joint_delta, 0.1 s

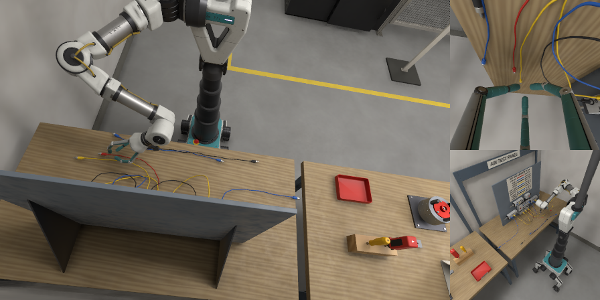R joints 82 44 -120 118 54 -109 103, 479 -363 924, 9 -73 -67, 92 -20 34, 25, tips 0 -19 200, 17 10 200, -16 10 199. Torso joints 457. Base. Camera 911 23 1964, -45 7 -89, -10 99 13

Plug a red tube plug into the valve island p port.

R478548485467495542512501t500500500i500500500m500500500
